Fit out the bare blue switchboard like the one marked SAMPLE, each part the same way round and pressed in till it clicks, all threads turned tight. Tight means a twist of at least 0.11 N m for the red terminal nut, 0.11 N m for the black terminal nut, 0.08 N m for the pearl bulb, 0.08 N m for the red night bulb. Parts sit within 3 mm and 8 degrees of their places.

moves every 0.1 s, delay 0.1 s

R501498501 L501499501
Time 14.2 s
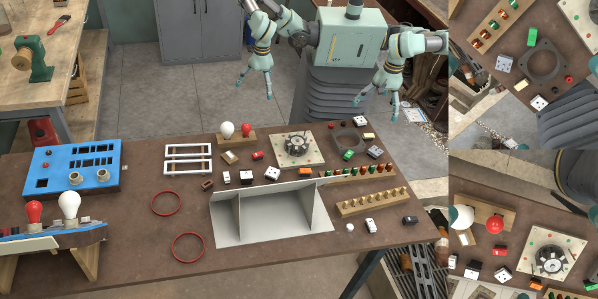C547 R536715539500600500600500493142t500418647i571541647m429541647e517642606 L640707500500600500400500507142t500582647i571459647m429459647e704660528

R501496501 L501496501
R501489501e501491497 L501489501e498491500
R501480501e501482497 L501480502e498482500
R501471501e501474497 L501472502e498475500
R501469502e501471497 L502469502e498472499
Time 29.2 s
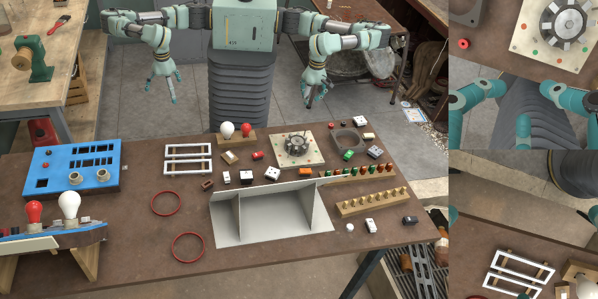C547 R437727544500600501600500494142t500418647i571541647m429541647e381676587 L582726530500600500447500415042t500529647i525486646m475486647e641676562

B535447498
B537444498
B539442498
B539441498
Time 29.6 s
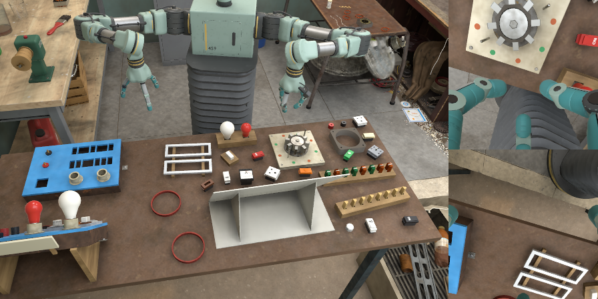C547 R413727532500600500600500494142t500418647i571541647m429541647e356676575 L558726517500600500446500416042t500529647i525486646m475486647e616676549

B539441498
B538442497
B537445498
B534449498
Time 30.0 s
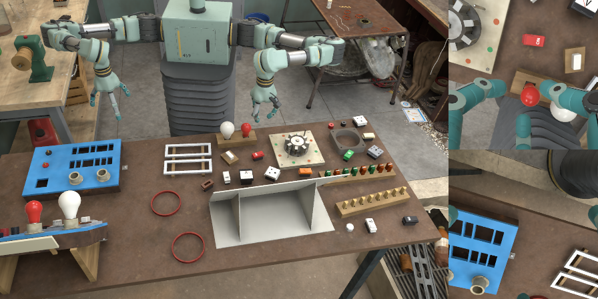C547 R386727519500600501600500493142t500418647i571541647m429541647e330676562 L530726503500600500446500416042t500529647i525486646m475486647e589676534

B531453498
B527458498
B523465499
B518473499
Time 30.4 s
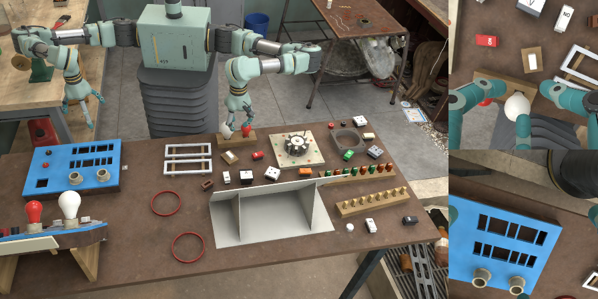C547 R365727509500600501600500493142t500418647i571541647m429541647e310676553 L509726492500600500445500416042t500529647i525486646m475486647e570676524

B513481499
B508489500
hold
hold
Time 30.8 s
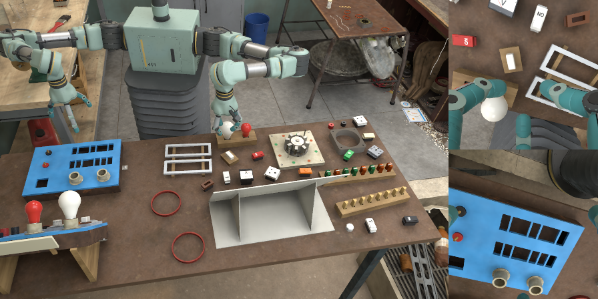C547 R357727505500600501600500492142t500418647i571541647m429541647e304676550 L501726488500600500445500416042t500529647i525486646m475486647e564676521

hold
hold
hold
R504507484500507500500
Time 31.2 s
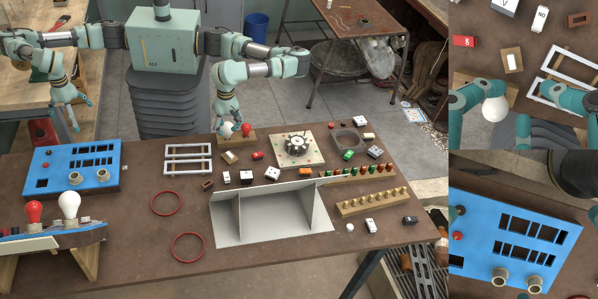C547 R358726505500600500600500492142t500418647i571541647m429541647e305676550 L502726489500600500445500416042t500529647i525486646m475486647e564676521

R510514468500515500500
R516520455500521500500
R518522451499523500500
R514516463499517500500
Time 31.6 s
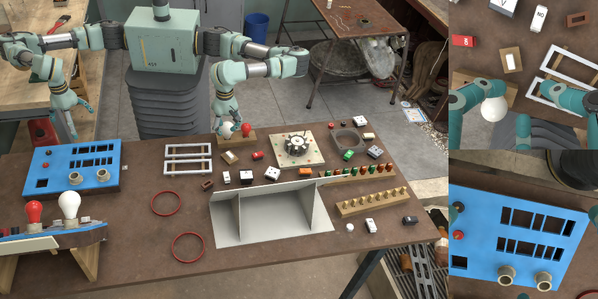C547 R360731496500600501598500478142t500418647i571541647m429541647e309679541 L502726488500600500445500416042t500529647i525486646m475486647e564676521

R508509479499510500500
hold
hold
hold
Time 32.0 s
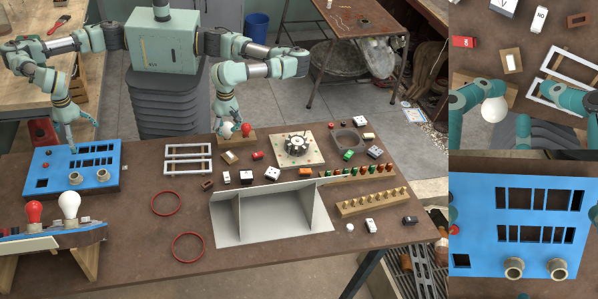C547 R363734488500600500594500467142t500418647i571541647m429541647e312680537 L502726488500600500445500416042t500529647i525486646m475486647e564676521

hold
hold
hold
R492492488
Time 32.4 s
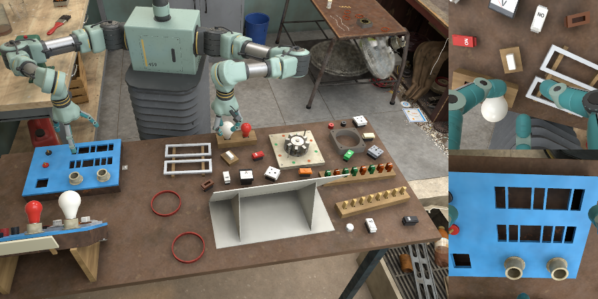C547 R363734488500600500594500466142t500418647i571541647m429541647e312680537 L502726488500600500445500416042t500529647i525486646m475486647e564676521

R483484474
R473474456
R466467443
R461463435
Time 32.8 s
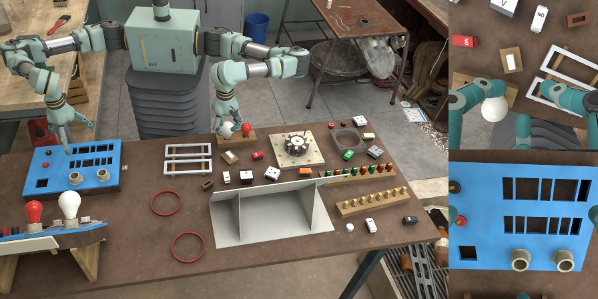C547 R358730479501600500594500466142t500418647i571541647m429541647e315676534 L502726489500600500445500416042t500529647i525486646m475486647e564676521

R459462434
R462465440499501501500
R468469450
R479478467
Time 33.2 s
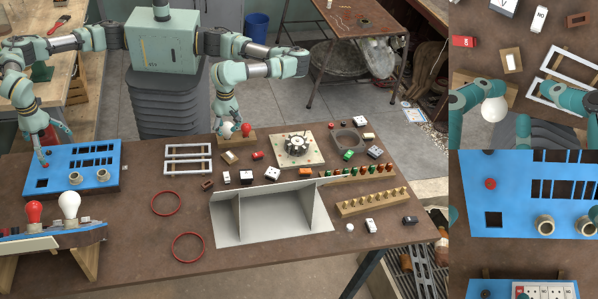C547 R346719459501600501594499466142t500418647i571541647m429541647e325669525 L502726488500600500445500416042t500529647i525486646m475486647e564676521

R488487482
R495494494
hold
hold
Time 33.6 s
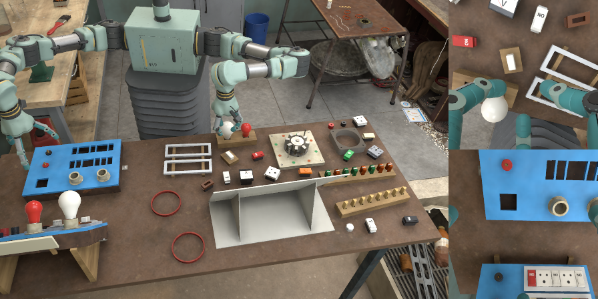C547 R342715453500600500594500466142t500418647i571541647m429541647e329667522 L502726488500600500445500416042t500529647i525486646m475486647e564676521

hold
R503501510500489500500t500504500i497498500m503498500
R506503519500477500500t500512500i490494500m510494500
R509506532500462500500i490494500m510494500
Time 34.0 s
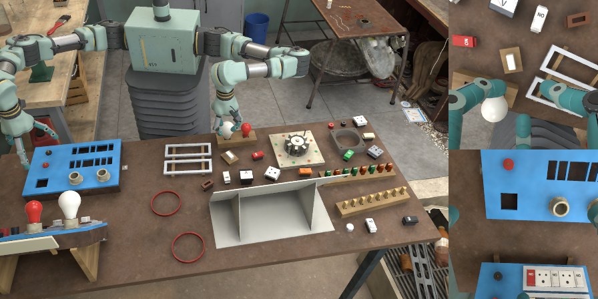C547 R342716454500600500597500474138t500423647i567538647m433538647e328667523 L502726488500600500445500416042t500529647i525486646m475486647e564676521

R511507541500452500500t500510499i491495499m509495499
R512508546500446500500t500507500i491495500m509495500
R514509548500443500500t500505500i490495500m510495500
R515510549500442500500t500505500i490494500m510494500
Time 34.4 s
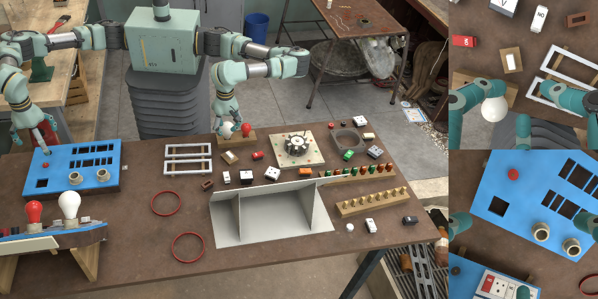C547 R346718467500600500596501527112t500435647i554532647m446532647e319667532 L502726489500600500445500416042t500529647i525486646m475486647e564676521

R515510549500442500500t500506500i490494500m510494500
R514509549501442500500t500507500i490494500m510494500
R514509549501442500500t500508500i490494500m510494500
R514509549501442500500t500508500i490494500m510494500
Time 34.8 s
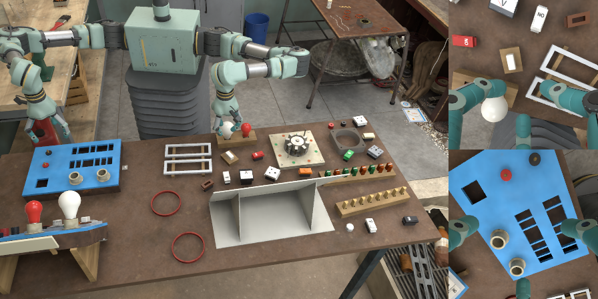C547 R350722482499600499563501578088t500442647i543525647m457525647e312668541 L502726488500600500445500416042t500529647i525486646m475486647e564676521

R514509549500441500500t500509500i490494500m510494500
R514509549501441500500t500509500i489494500m511494500
R514509548501443500500t500510500i489494500m511494500
R513508543501448500500t500512500i495497500m505497500
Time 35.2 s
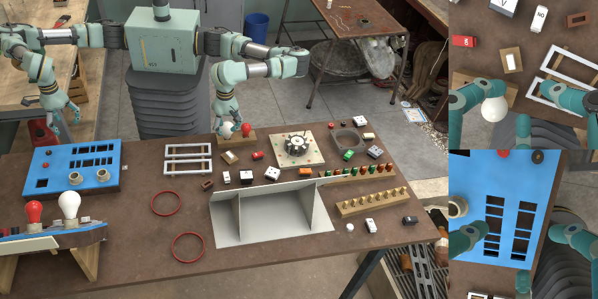C547 R355725496499600499505501600062t500454647i531518647m469518647e307669548 L502726489500600500445500416042t500529647i525486646m475486647e564676521

R511507536500456500500t500512500i495497500m505497500
R507504525500471500500t500512500m503498500
R504502514500484500500t500504499i493496498m507496498
Rt500516495i477487490m523487490
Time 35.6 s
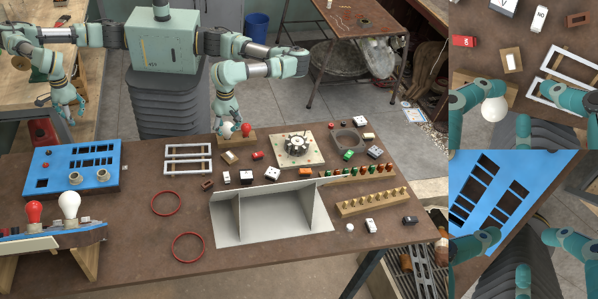C547 R358727505499600499467501594045t500467647i525515647m475515647e305670552 L502726489500600500445500416042t500529647i525486646m475486647e564676521

Rt500503499i496498499m504498499
Rt500515495i486492493m514492493
Rt500496503i512507505m488507505
B500501501
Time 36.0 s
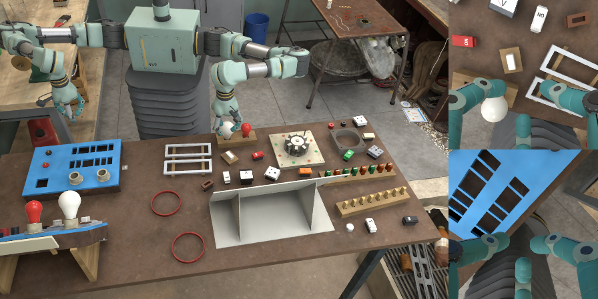C547 R358727506499600499465500594018t500478643i513507642m487507642e305670552 L502726488500600500445500416042t500529647i525486646m475486647e564676521

B499505508
B497513521
R503498501500500500500 B495522537
B493530550
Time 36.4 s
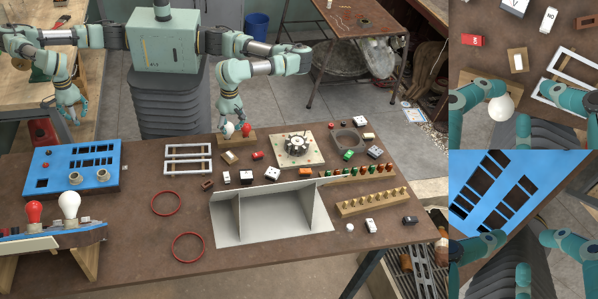C547 R367728501500600499460501592041t500471647i525514647m475514647e313670545 L512726493501600500450500413042t500529647i525486646m475486647e573676529

B491537561
B489542569
B488544573
B488543573
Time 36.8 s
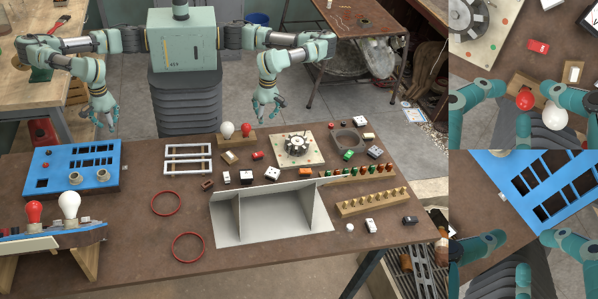C547 R405727492500600499443500582042t500471647i525514647m475514647e342670524 L549726511500600500468500405042t500529647i525486646m475486647e600676559

B489541569
B490537562
B492531552
B494524539
